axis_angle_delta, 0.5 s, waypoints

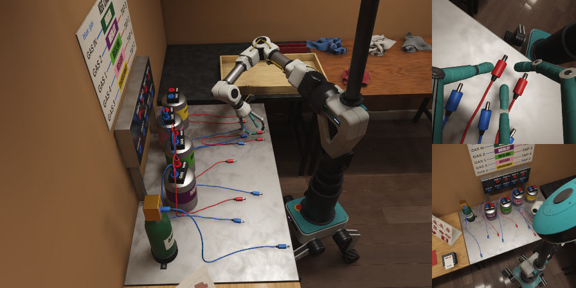R 252 -328 42, -52 11 -85, 21 98 0, 36, tips 0 -25 199, 21 12 199, -20 12 200. Base. Camera 848 792 1181, -22 -68 -70, -94 33 -2

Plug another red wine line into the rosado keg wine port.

position: 0.1 0.1 -2.7; rotation: 0.02 0.04 -1.00 3.0; gripper: 3.4; thumb: 0.0 0.2 0.0; index: -0.1 0.0 0.0; middle: 0.0 -0.1 0.0
base: 0.0 0.0 0.0
